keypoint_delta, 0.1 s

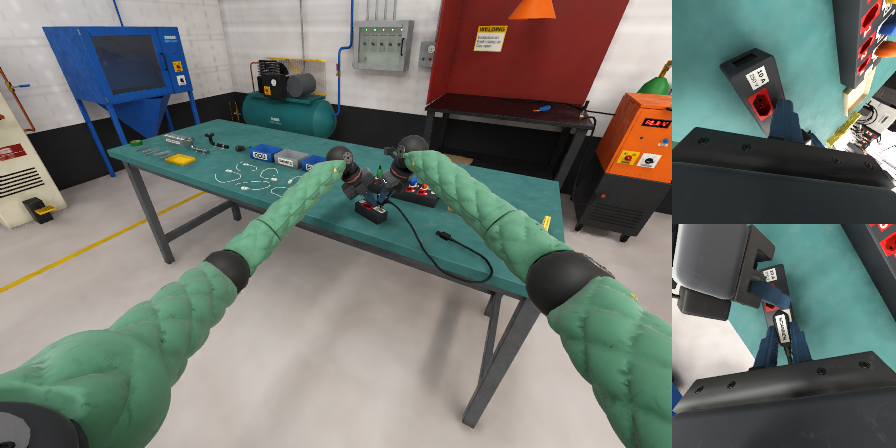R 162 479 882, -26 90 34, 78 0 62, 18. L 134 518 921, 59 80 10, 79 -60 12, 0. Camera 573, 0 55 83, 100 0 0

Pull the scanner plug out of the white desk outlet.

R500498502514499509487499487 L503519500495504497495503497
